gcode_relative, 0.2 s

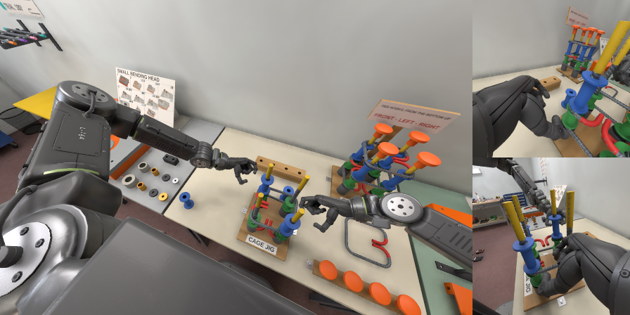R 342 -98 174, -59 43 -68, 59 81 1, 23, tips 13 15 91, 13 64 92, 5 37 62, -8 34 55, -18 33 49. L 427 100 141, -26 -73 -63, -94 34 0, 23, tips 13 -14 91, 14 -64 91, 5 -36 62, -9 -34 55, -18 -32 50. Base. Camera 124 30 641, 58 25 -78, 40 -92 0

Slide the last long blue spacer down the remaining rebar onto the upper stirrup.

T1 G91 G1 X10.6 Y-19.5 Z-8.2 A0.5 B0.5 C-1.6 S23.0
T2 G91 G1 X-8.9 Y14.6 Z-34.8 A1.0 B-0.6 C-5.6 S23.3
